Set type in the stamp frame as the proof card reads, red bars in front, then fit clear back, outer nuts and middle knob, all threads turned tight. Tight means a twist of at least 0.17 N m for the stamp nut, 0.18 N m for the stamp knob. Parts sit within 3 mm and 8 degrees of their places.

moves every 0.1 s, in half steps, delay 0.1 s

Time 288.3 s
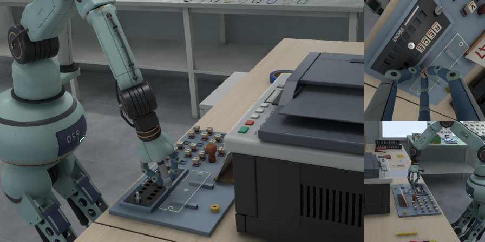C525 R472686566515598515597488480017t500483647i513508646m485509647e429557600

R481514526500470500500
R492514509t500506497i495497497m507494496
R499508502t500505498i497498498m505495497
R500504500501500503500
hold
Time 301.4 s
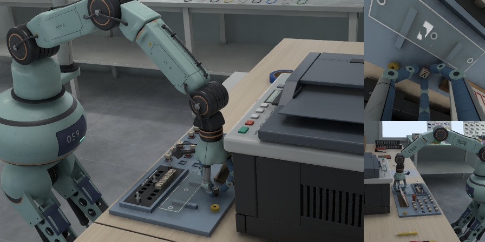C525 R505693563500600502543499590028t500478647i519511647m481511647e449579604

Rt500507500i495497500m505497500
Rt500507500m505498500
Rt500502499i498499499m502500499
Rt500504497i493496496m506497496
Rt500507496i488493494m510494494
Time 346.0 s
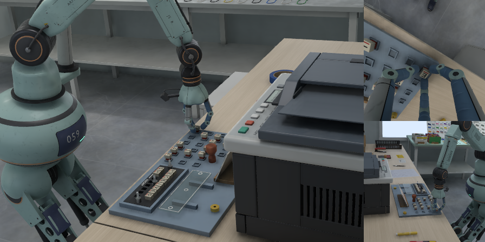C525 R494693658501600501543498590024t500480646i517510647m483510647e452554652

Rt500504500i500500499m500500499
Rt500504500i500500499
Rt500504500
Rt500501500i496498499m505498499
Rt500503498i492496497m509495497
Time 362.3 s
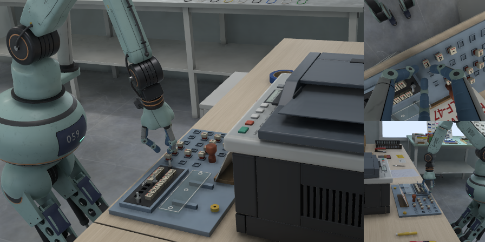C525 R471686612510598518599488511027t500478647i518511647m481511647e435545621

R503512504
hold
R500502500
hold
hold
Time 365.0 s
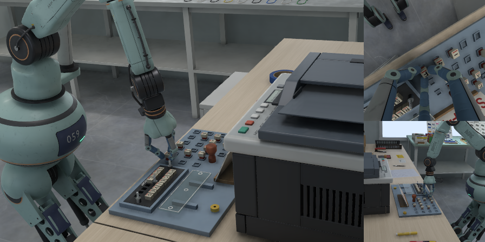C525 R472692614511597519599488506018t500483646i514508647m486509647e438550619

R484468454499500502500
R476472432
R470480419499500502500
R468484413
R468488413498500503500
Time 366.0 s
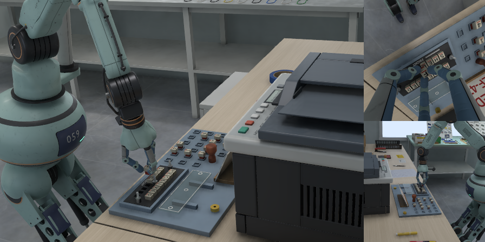C525 R459684578509598519599489506017t500483647i514508646m486508647e426549605

R499518497
hold
R500502500
hold
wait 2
R500502500
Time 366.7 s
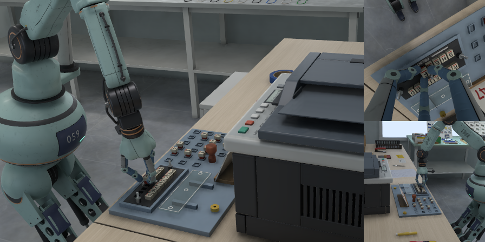C525 R459688576509598517599490506017t500483647i514508646m486508647e427552602

R498504499498502499500
R498506499497502498500
hold
R500504500
R500506500
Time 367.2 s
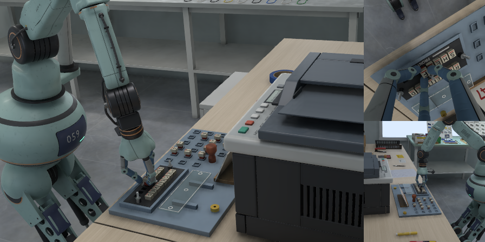C525 R459689576510598516599489506017t500483647i514508646m486508647e427553602

R500508500
hold
hold
hold
Rt500503499i498499499m503497498
Rt500499500i500499500m501500500
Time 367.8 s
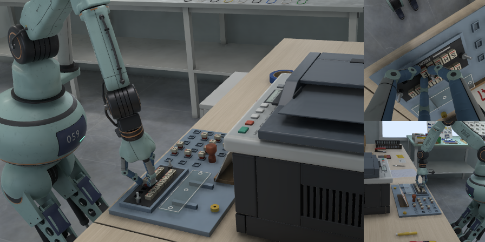C525 R459690576510598516599489506017t500483647i514508646m486508647e428553602

Rt500498500i502501500m498501500
Rt500498500
hold
hold
hold
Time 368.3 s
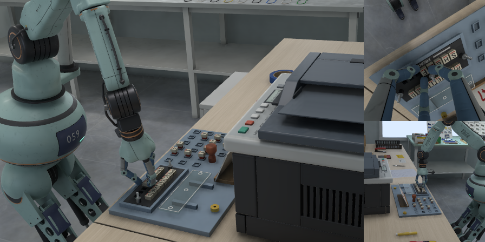C525 R459691576510598516599489506022t500480647i515508646m484509647e428553602

hold
hold
Ri501501501
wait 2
R501486503t500499500i503502500m498501500
R503470506500498500500i504502500
R510462526500490500500t500499500i502501500m498501500
R522464551498482499500m499501500
R531478575495466497500
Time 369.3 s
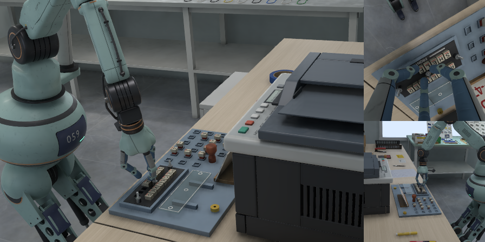C525 R460685579510598516599489509026t500479647i519510646m482510647e426549605

R538494592492452498500
R541504599492442498500
R541506599489438499500
R540506600489438499500
R542504601489438499500
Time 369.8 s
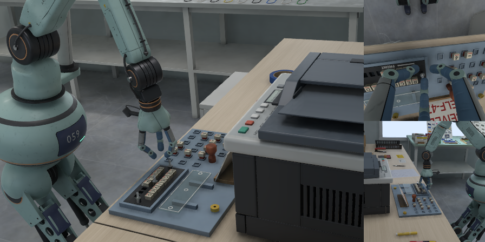C525 R469683603505599511585490552027t500479647i519510646m481511647e433544620

R539506598488442500500
R538508592490448501500
R530512577492462502500
R523516557495474502500
R513518530
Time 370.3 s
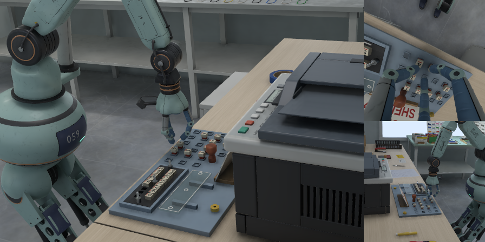C525 R479685628500600502549498587027t500479647i519510646m481511647e441545636

R505516512
R501510503501500498500
hold
R498500499
hold
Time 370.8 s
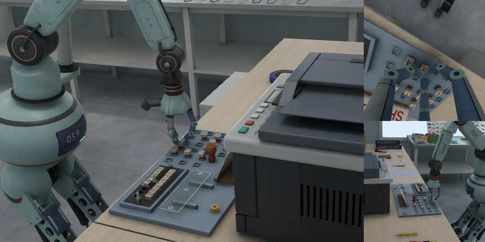C525 R481689632500600502544498590027t500479647i519510646m481511647e444547638

hold
hold
R501510498
R501520498
R501522498
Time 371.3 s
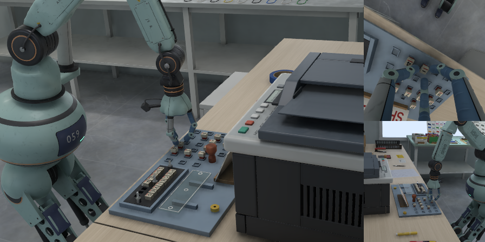C525 R481690632500600502544498590027t500479647i519510646m481511647e444548637

R500514500
R500508500
hold
R500500500
hold
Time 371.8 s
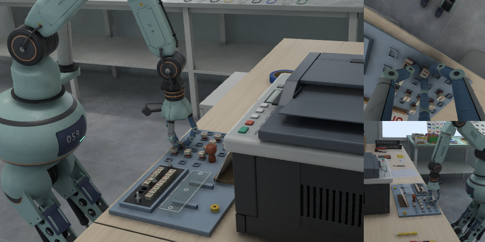C525 R481693632500600502544498590027t500479647i519510646m481511647e446550637

Rt500506500i496498501m505497500
hold
Rt500506500i496498500m505497500
Rt500506500i499499500m501499500
Rt500502500i498499499m503499499
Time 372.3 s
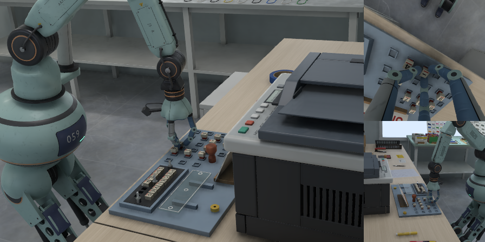C525 R481693632500600502544498590018t500485647i516509647m485509648e446550637

Rt500503498i493496497m507496497
Rt500506496i489494494m512494494
hold
Ri490496495m510495495
Ri490496496
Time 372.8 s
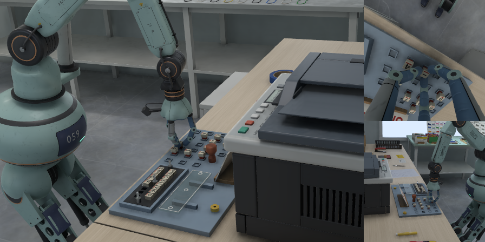C525 R481693632500600502544498590015t500487646i515508646m486507647e446550637

Rm510496495
hold
hold
R500486500
R497470496
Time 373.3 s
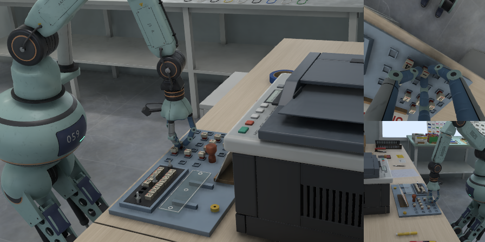C525 R481692632500600502544498590015t500487646i515508647m486508647e446550637

R492458482
R485456462
R474466437
R465482416
R461494407502498501500
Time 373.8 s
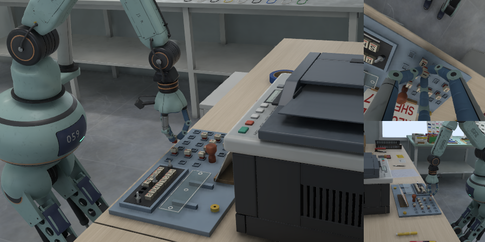C525 R476683621501600502544498590015t500487646i515508647m486508647e439543634

R462500408
R462500408500500500500
R462500408t500505498i489497495
R461500407500500500500
R462502408
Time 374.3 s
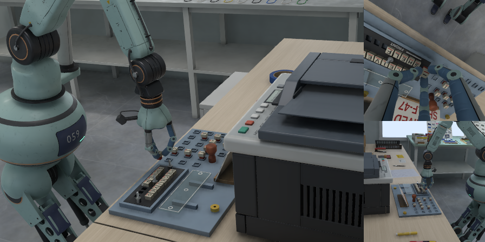C525 R466682596501600503543496590015t500487646i515508647m486508647e432543621

R464504409
R466510414500500500500
R473520434
R481530457
R491526479
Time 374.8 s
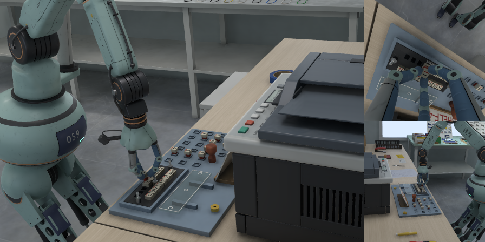C525 R457686574501600504543495590015t500487646i515509647m486508647e428548608

R498518495m511497495
hold
hold
R500500500
hold
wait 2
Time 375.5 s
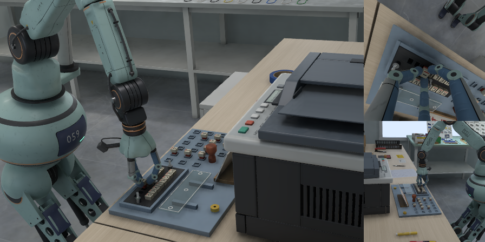C525 R457689573501600504543496590015t500487646i515509647m486508647e429551605

R501502498502498501500
R499504497
R499508497
R500508500
R500508500
R500508500
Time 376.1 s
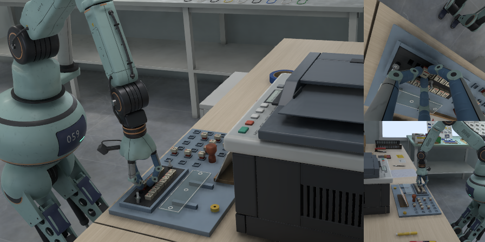C525 R457690572501600505542496590015t500487646i515509647m486508647e429553604

hold
hold
hold
Rt500502499i495498498m506498498
Rt500501500i499500500m501500500
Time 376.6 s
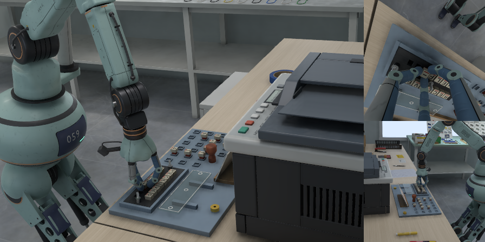C525 R457691572501600505542496590015t500487646i515509647m486508647e430553604

Rt500498500i502501500m498501500
Rt500496500i503502500m497502500
Rt500492500i504503499m496503499
hold
Ri501500500m499501500
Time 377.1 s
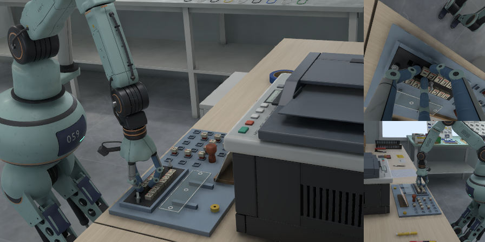C525 R457691572501600504542496590025t500481646i519511647m482510647e430553604

hold
R500498500i499499500
R500496500
R499488502
R501478503
R507468513
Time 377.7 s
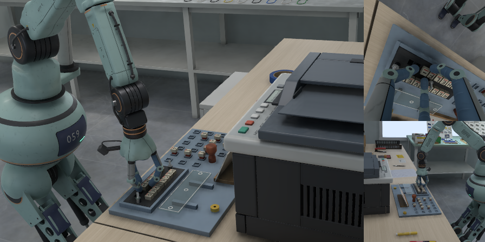C525 R457690572501600504542496590027t500479647i519511647m481511647e429552604

R514462533
R522468558
R529484578
R533498588498500499500
R536504591
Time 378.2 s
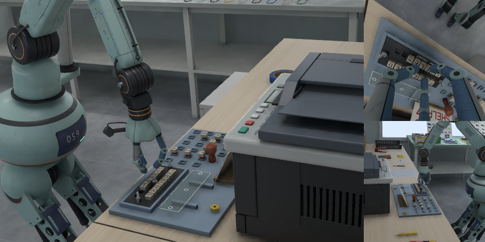C525 R461683584501600504542496591027t500478647i519511647m481511647e429545613

R538506592499502502500
R538506592
R536506591500500500500
R535508589498500499500
R529512578
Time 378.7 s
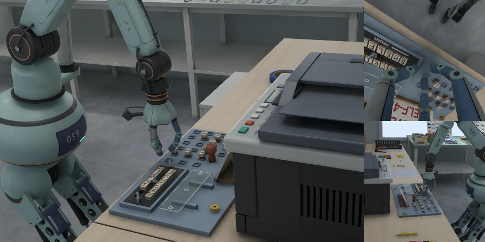C525 R471684609500600502543498590027t500478647i519511647m481511647e436544626

R522516563
R515518538
R506516517
R503512504
hold
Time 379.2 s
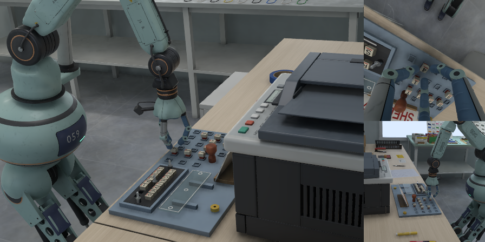C525 R476688623500600501543499590027t500478647i519511647m481511647e441546633

hold
hold
hold
hold
R500510500
R499520502
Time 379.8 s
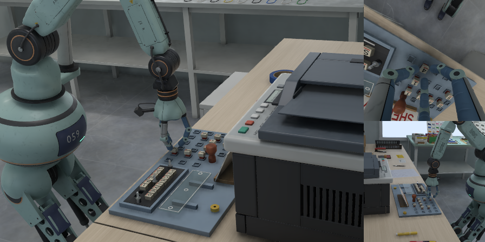C525 R476689623500600502543498590027t500478647i519511647m481511647e442547632

R499520502
R500514500
R500508500
R500504500
hold
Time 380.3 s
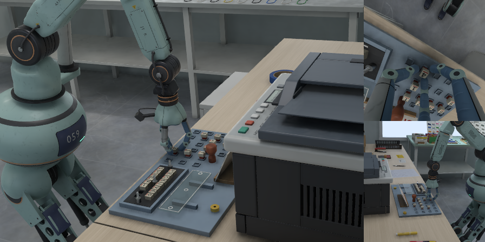C525 R476693623500600502543498590027t500478647i519511647m481511647e444549632

hold
Rt500505500i496498500m505497499
hold
Rt500505500i496498500m505497500
Rt500505500i498499500m500500501
Rt500505500i500500499m499500500
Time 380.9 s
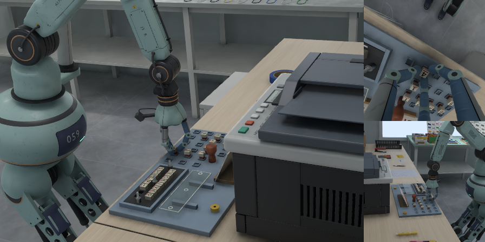C525 R476693623500600502543498590019t500484647i516509647m485509647e444550632

Rt500501499i497498498m504498498
Rt500503497i492496496m510495495
Rt500502498i492496497
Rm508496497
Rt500503499i493498498m507497497
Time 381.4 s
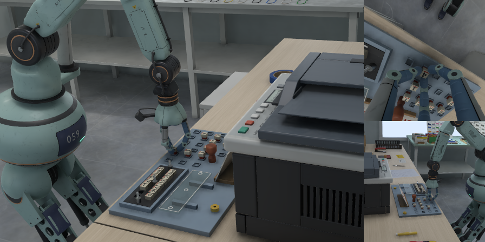C525 R476693623500600502543498590016t500486646i516508646m486508646e444550632

hold
hold
R501484498m508498497
R498470495
R486468472
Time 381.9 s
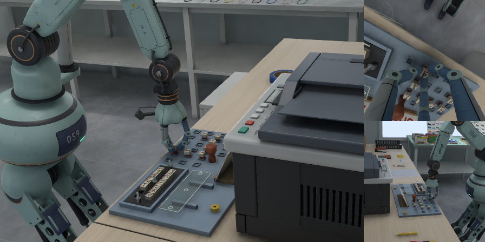C525 R476691623500600502543498590016t500486646i516508647m486508647e443549632

R477472443
R470478419
R462488408
R459492401500500500500
R461494402i492498497
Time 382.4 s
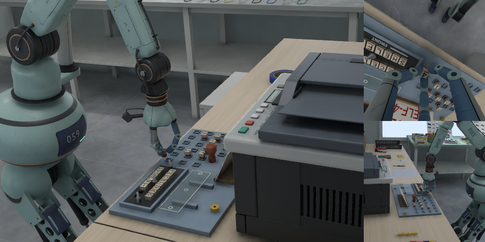C525 R469685604501600502543498590016t500486646i516508647m486508647e436544624

R460494400500500500500i491498496m509497496
R461494402502500501500t500504499i490498496m510496496
R463496403t500504498m510496495
R463502406500500500500i490497496m511496495
R470516428
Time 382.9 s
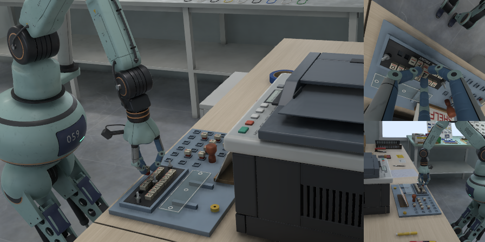C525 R458683577501600504543496590016t500486646i515509646m486508647e428546611

R481526452m510497495
R492524477
R498518492
R500510500
hold
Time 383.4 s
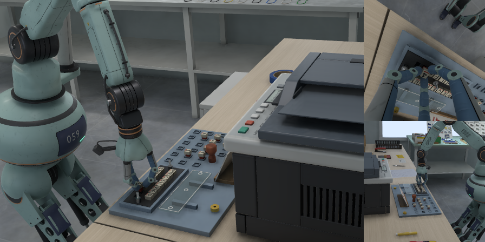C525 R455689568501600504543496590016t500486646i515509646m486508646e427552603

hold
hold
hold
R502500501503500502500
R503502499508498507500
R503506499509498508500
